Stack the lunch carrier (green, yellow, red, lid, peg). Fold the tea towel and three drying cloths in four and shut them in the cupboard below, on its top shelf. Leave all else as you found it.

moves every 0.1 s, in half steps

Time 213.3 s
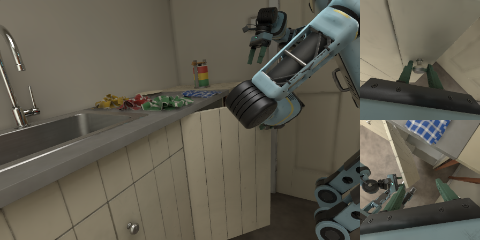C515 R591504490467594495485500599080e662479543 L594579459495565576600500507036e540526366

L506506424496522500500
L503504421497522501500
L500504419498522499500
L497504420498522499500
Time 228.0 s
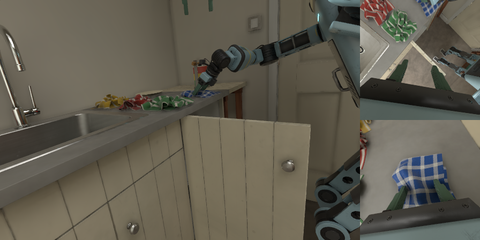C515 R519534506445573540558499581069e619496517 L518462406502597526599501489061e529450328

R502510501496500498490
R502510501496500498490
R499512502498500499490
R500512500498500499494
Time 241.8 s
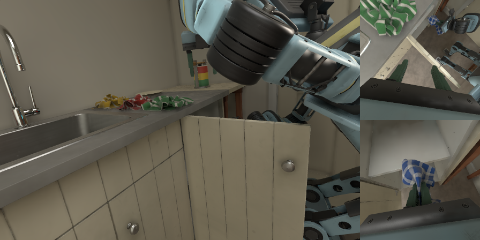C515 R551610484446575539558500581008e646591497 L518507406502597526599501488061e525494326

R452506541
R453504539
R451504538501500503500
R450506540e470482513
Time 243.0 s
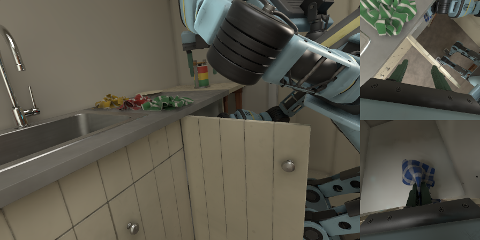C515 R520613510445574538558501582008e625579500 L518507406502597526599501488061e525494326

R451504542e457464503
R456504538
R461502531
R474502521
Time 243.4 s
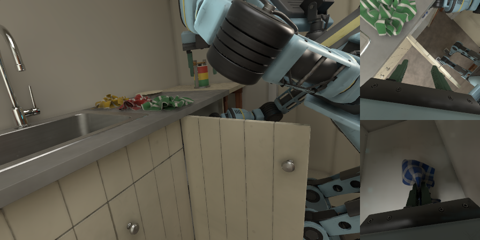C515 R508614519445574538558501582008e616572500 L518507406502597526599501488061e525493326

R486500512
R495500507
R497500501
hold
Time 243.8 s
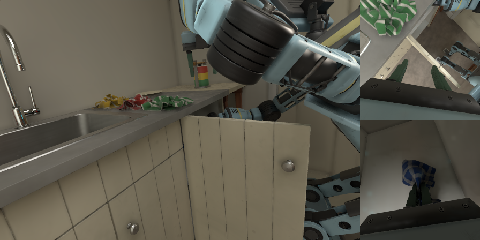C515 R507614521445574538558501582008e614570499 L518507406502597526599501488061e525493326

hold
hold
hold
hold
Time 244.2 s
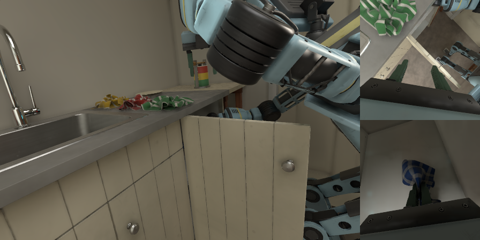C515 R506614520445574538557501582008e614570499 L518507406502597526599501488061e525493326

hold
hold
hold
hold
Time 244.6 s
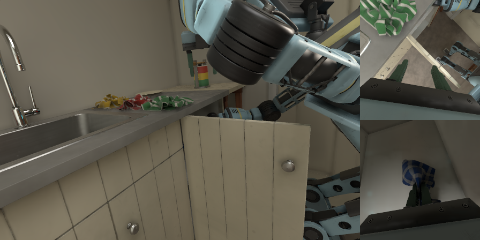C515 R506614520445574538557501582008e614570499 L518507406502597526599501488061e525493326

hold
Re499506491
Re499514478
Re499516471
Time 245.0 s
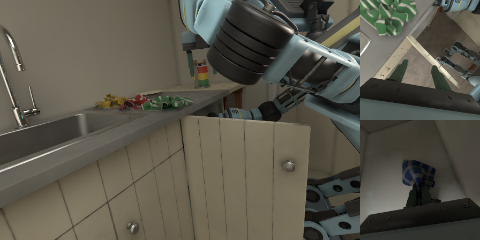C515 R506614521445575538557501582008e614572497 L518507406502597526599501488061e525494326

R500498500e497514471
Re497512472
hold
hold
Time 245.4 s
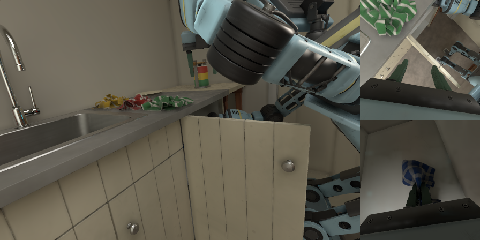C515 R507614520445575538557501582008e614574492 L518507406502597526599501488061e525493326

hold
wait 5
B501500500
B503501500
B504501500
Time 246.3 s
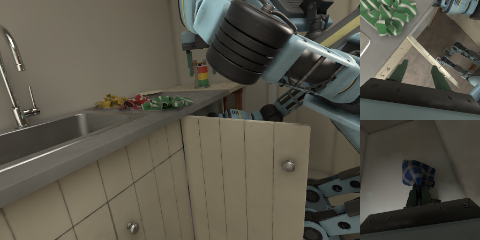C515 R506614521445574538558501582008e613574492 L517507407502597526599501488061e525493326

B505501500
B506501500
R500500500 B508502500
B508502500
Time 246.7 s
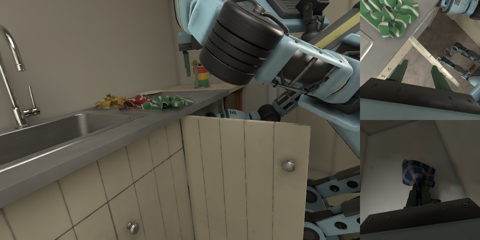C515 R503614522445574538558501582008e611574493 L515507408502597526599501488061e522493327

B509502500
B509502500
B510502500
B510503500
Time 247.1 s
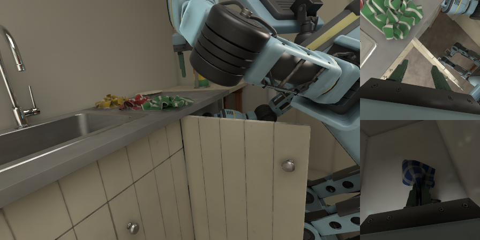C515 R499614524445574538558501582008e607574495 L511507409502597526599501488061e519493329

B510503500
B510502500
B510502500
B509502500
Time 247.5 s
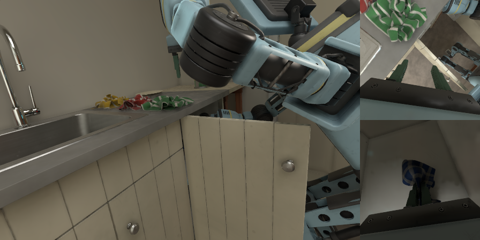C515 R495614525445575538558501582008e602574497 L506507411502597526599501488061e514493330

B509502500
B508502501
B507502501
B506502500
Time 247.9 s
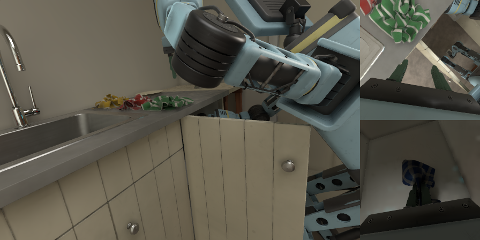C515 R491614526445575538557501582008e599574498 L503507412502597526599501488061e511493331

B506501500
B505501500
hold
B501500500
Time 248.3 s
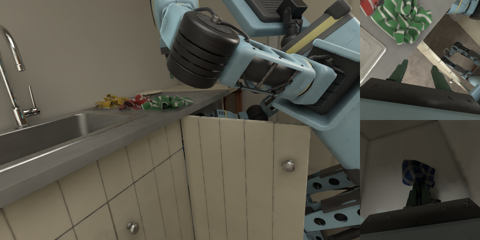C515 R490614527445575538557501582008e597574499 L501507413502597526599501488061e509493332

hold
hold
B501500500
hold
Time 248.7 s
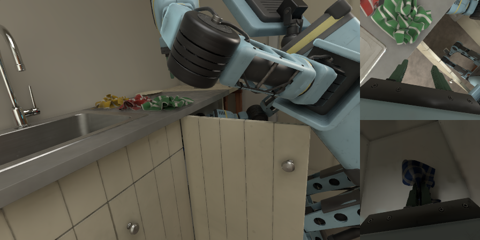C515 R490614527445574538557501582008e597574499 L501507413502597526599501488061e509493332

B502501500
hold
B502501500
B502500500
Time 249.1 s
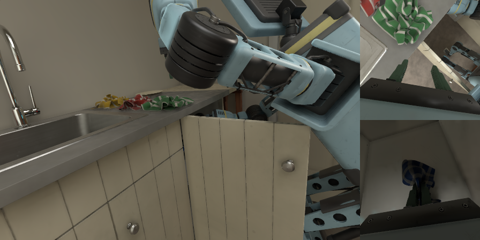C515 R489614527445574538557501582008e596574499 L501507413502597526599501488061e508493333

B503500500
B503501500
B503501500
B504501500
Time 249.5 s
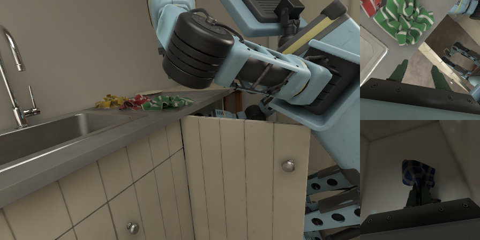C515 R487614528445574538557501582008e595574499 L499507413502597526599501488061e507493333

B504501500
B504501500
B504501500
B504501500
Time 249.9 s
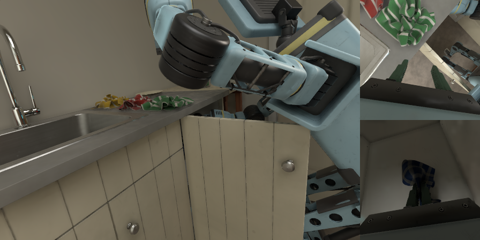C515 R486614528445574538557501582008e593574500 L498507414502597526599501488061e505493334

B505501500
B505501500
B505501500
B505501500
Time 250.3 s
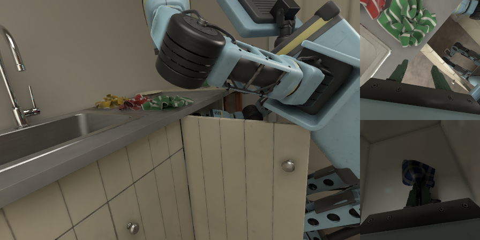C515 R484614529445574538557501582008e591574501 L496507415502597526599501489061e503493334

B505501500
R497506501501500498500 B506501499
B506502499
L487506505 B499500500
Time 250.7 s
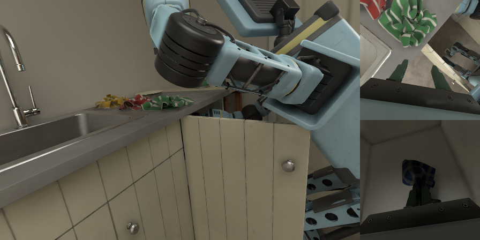C515 R483613529445574538557501582008e589574501 L496507415502597526599501489061e501494335

hold
B497499500
B496499501
L488496503502500501500 B496499501
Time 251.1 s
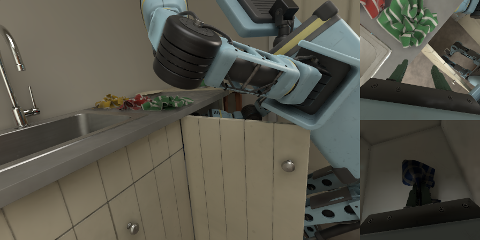C515 R483613530445574538557500582008e589574502 L495508415503597525599500488061e501494335

B496499501
L488496503502500501500
B496499501
L488494503502500501500
B496499501
L488506503 B500500500
L488506502501500498500
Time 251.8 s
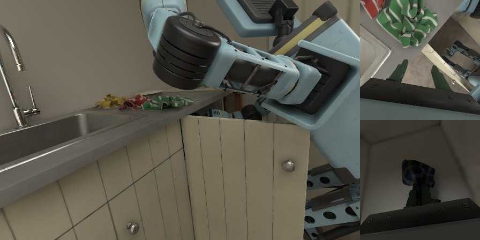C515 R483613530445574538557500582008e589574501 L495509415503597525599500488061e501494335

hold
L490504502
L490502502500500500500
L490506502
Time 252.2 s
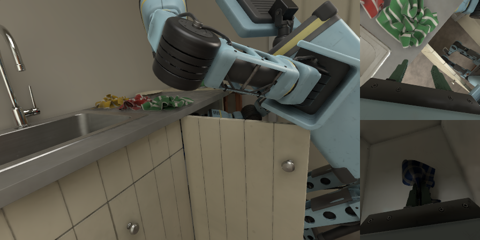C515 R483614530445574538557500582008e589574501 L495509416504597525599499488061e501494335

hold
hold
R494516504 L491504501
R491526505
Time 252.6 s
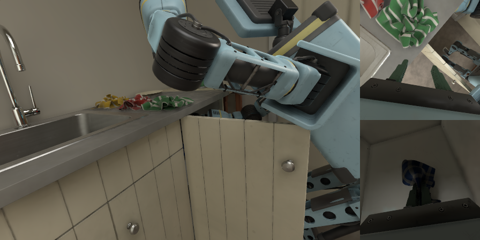C515 R483614530445574538557500582008e589574501 L495510416504597525599499488061e501495335

R491528505
R491526505501502498500
R493528506
R491528505
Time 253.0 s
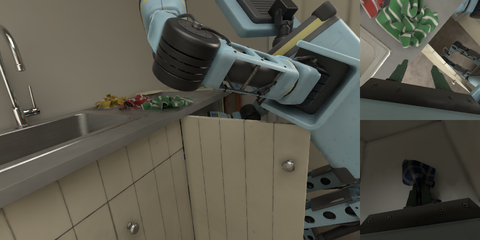C515 R482619531446574539558500581008e587573500 L495510416504597525599499488061e501495335

R494528504
R493526501
R495526502
R495526502
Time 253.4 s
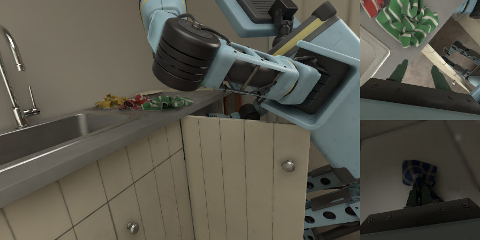C515 R481624531446574539558500581008e586571499 L495510416504597525599499488061e501495335

R496528500
R496526500
R496518500
hold
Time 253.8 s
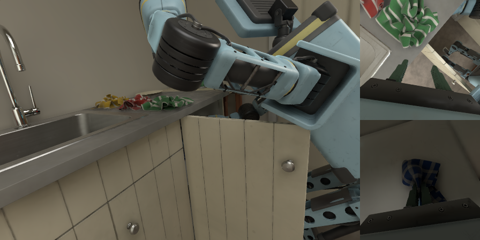C515 R481628531446574539558500581008e585571498 L495510416504597525599499488061e501495335

R496506500
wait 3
R496508500
R493512501
hold
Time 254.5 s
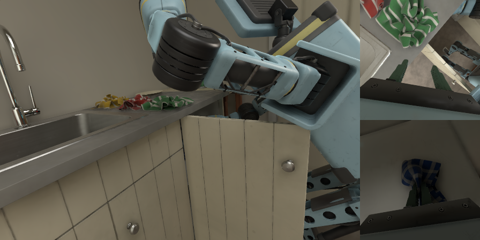C515 R480629531445574539558500581008e584570498 L495510416504597525599499488061e501495335

R493508501
hold
hold
R497506501
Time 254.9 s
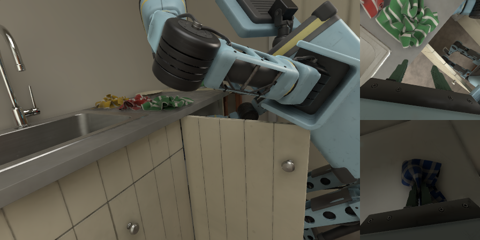C515 R480629531446574539558500581008e583569498 L495510416504597525599499488061e501495335

hold
R497508501
R496512500
R496514500
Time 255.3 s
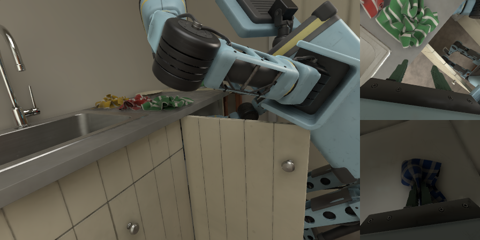C515 R480629532445574539558500581008e583569498 L495510416504597525599499488061e501495335

R497514501
R497516501
R497518501
hold
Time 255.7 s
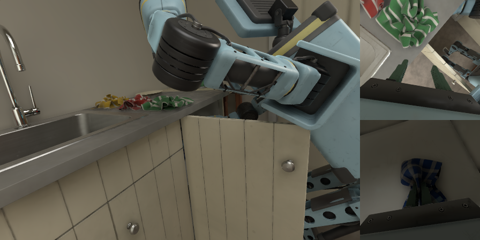C515 R480630531445574539558500581008e583569497 L495510416504597525599499488061e501495335

hold
R499516502499500497510
R499516502499500497508
hold
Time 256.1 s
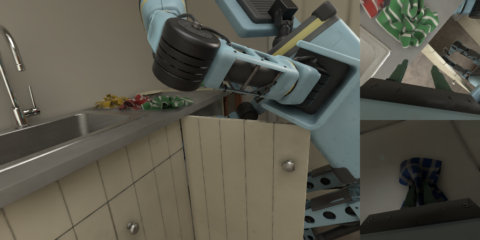C515 R480631532445574539558500582017e582568497 L495510416504597525599499488061e501495335

R500508500499502497497
hold
R498506499
R496504498500500500510
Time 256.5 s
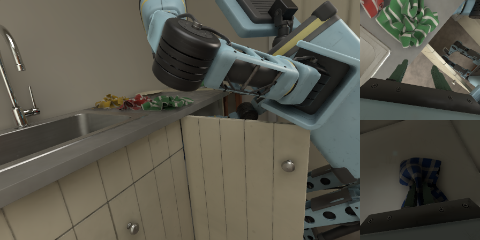C515 R480630532446574539559500581014e583569497 L495510416504597525599499488061e501495335

R496508500
R496512500
R497514501499500497500
R497516501499500497508
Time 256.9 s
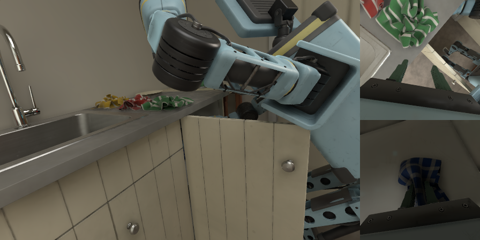C515 R480631532445574539558500581030e582569497 L495510416504597525599499488061e501495335

hold
hold
hold
R500516500499500497508
hold
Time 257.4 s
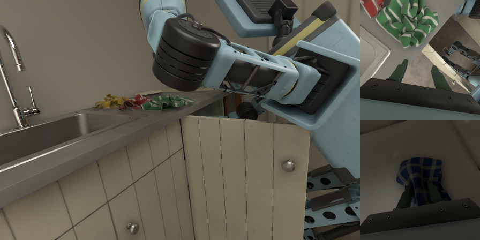C515 R480631531445574540558500581040e582568497 L495510416504597525599499488061e501495335

hold
hold
R501516503496500498508
hold
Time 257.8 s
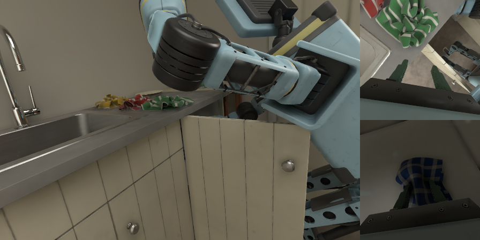C515 R480631532445574539558500582047e582568497 L495510416504597525599499488061e501495335

hold
hold
R502516501499502497509
hold
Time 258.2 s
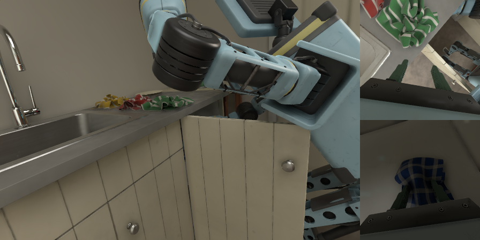C515 R480631532445573540558500581056e582568497 L495510416504597525599499488061e501495335

hold
R500516500
hold
hold
R502516501497500497508
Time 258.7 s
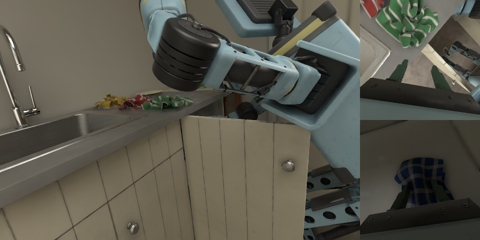C515 R480631532445574540558499581056e582568497 L495510416504597525599499488061e501495335

hold
hold
hold
R500516500498500499508
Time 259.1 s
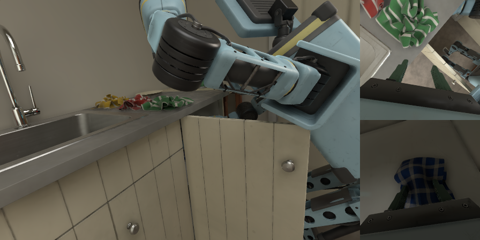C515 R480631532445574540558499582070e582568497 L495510416504597525599499488061e501495335

hold
hold
R502516501497502497500
R502516501497502497508
hold
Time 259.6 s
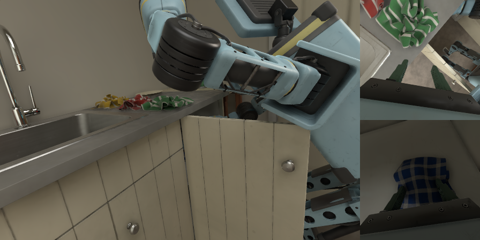C515 R480631531445574540558499581079e582568497 L495510416504597525599499488061e501495335

hold
hold
R499516502496500498509
hold
hold
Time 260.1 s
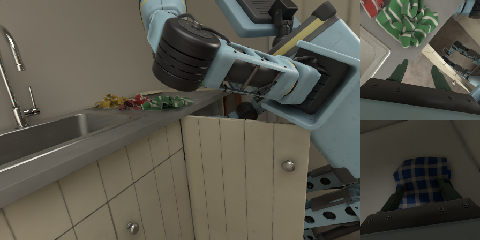C515 R480631532445574540558499582088e582568497 L495510416504597525599499488061e501495335

hold
R502516501498500499508
hold
R500516500497502497500
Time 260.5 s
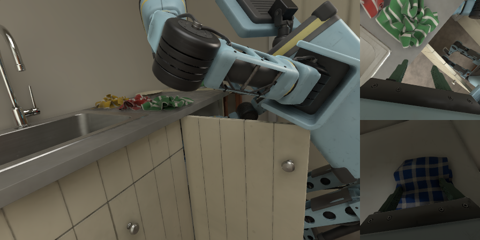C515 R480631532445573540558499582095e582568497 L495510416504597525599499488061e501495335

hold
hold
R502516501
hold
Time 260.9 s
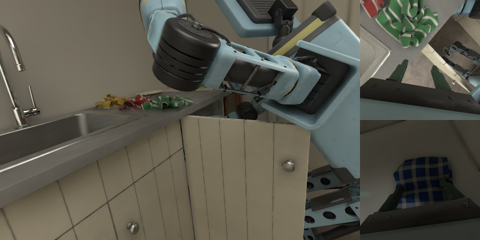C515 R480631532445574540558499581095e582568497 L495510416504597525599499488061e501495335

hold
hold
R499504502498500499500e499490491 L493492501e498494504
R499486502e496472483 L494476499e498480504
R500470500e493452482 L497464501e500470504
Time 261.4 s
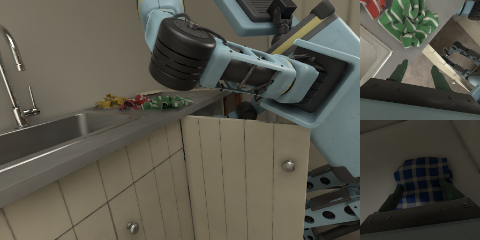C515 R480630532446574540558499581096e582566495 L494508416504597525599499488061e501493336

R501466498e491452485 L502466501e500472504
R503482497e492468488 L500482500e498484504
Re497490492 L497498501
hold
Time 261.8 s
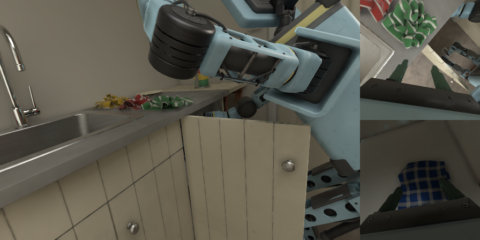C515 R480625532446574539558500581096e580559492 L494502416504597525599499488061e501489336

hold
hold
hold
hold
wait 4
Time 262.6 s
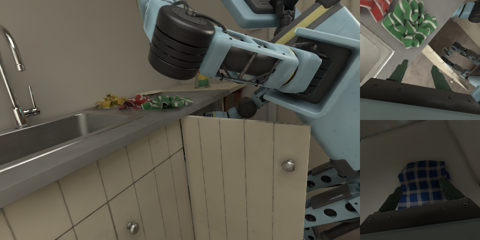C515 R480625532446574539558500581096e580559492 L494503416504597525599499488061e501489336

R503500499
R506500496
R510498491498500499500
R516496487
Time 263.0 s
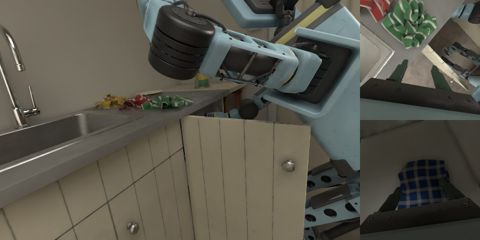C515 R481625531446574539558500581096e583562492 L494503416504597525599499488061e501489336

R522494485
R525492482
R523492482
R522496483
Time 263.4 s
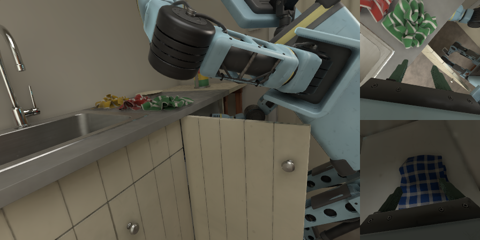C515 R486623527446575539558500581096e590571489 L494503416504597525599499488061e501489336

R525498482
R525500482
R526502481
R523504482499502502500
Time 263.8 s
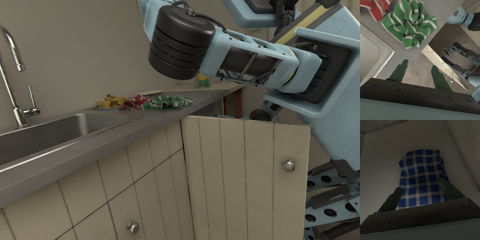C515 R492623523446575539558500581096e597577486 L494503416504597525599499488061e501489336

R523506482
R520508484500500500500
R515512489
R509516493
